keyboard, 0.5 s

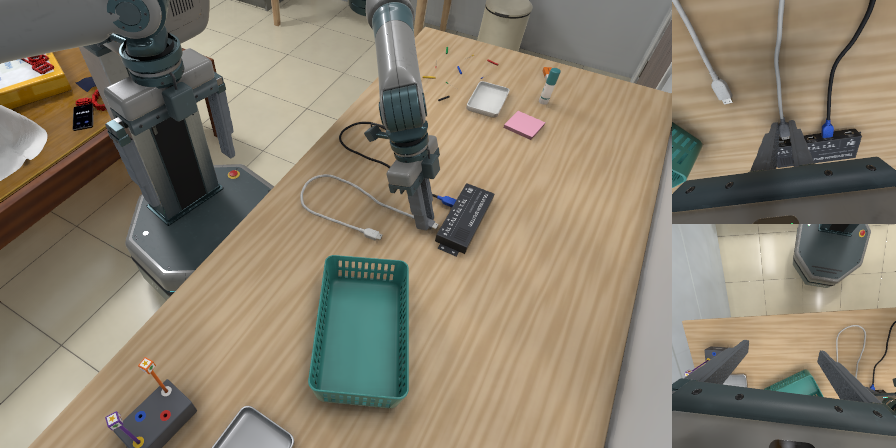R -219 487 512, 0 100 0, 68 0 74, 128. L 183 739 633, 26 95 -15, 51 0 86, 19. Camera 758, 0 77 64, 100 0 0

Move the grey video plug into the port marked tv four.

R> d1 s1 L> d1 s5 x19
